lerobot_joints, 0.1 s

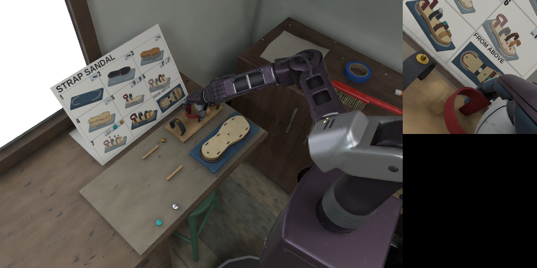R joints 78 62 -110 89 44 -37 67, 541 -341 45, 0 0 -100, 99 -16 0, 53, tips 12 5 104, 20 70 105, 5 70 105, -8 34 55, -18 32 50. Torso joints 730. Base. Camera 137 290 960, 30 -50 -81, -84 -54 3
{"j1.pos": 78.4, "j2.pos": 61.9, "j3.pos": -109.9, "j4.pos": 89.1, "j5.pos": 44.5, "j6.pos": -36.7, "j7.pos": 66.6, "grip.pos": 65, "thumb_x.pos": 12.3, "thumb_y.pos": 5.0, "thumb_z.pos": 104.4, "index_x.pos": 20.1, "index_y.pos": 70.3, "index_z.pos": 105.2, "middle_x.pos": 4.8, "middle_y.pos": 70.0, "middle_z.pos": 105.3, "ring_x.pos": -8.5, "ring_y.pos": 33.7, "ring_z.pos": 55.2, "little_x.pos": -18.1, "little_y.pos": 32.5, "little_z.pos": 49.7, "t1.pos": 730.5, "forward.pos": 0.0, "left.pos": 0.0, "turn_left.pos": 0.0}

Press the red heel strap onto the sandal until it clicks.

{"j1.pos": 78.3, "j2.pos": 61.9, "j3.pos": -109.9, "j4.pos": 89.1, "j5.pos": 44.4, "j6.pos": -36.7, "j7.pos": 66.7, "grip.pos": 43, "thumb_x.pos": 14.3, "thumb_y.pos": 36.0, "thumb_z.pos": 99.4, "index_x.pos": 19.1, "index_y.pos": 55.3, "index_z.pos": 104.2, "middle_x.pos": 4.8, "middle_y.pos": 57.0, "middle_z.pos": 102.3, "ring_x.pos": -8.5, "ring_y.pos": 33.7, "ring_z.pos": 53.2, "little_x.pos": -17.1, "little_y.pos": 32.5, "little_z.pos": 47.7, "t1.pos": 730.5, "forward.pos": 0.0, "left.pos": 0.0, "turn_left.pos": 0.0}
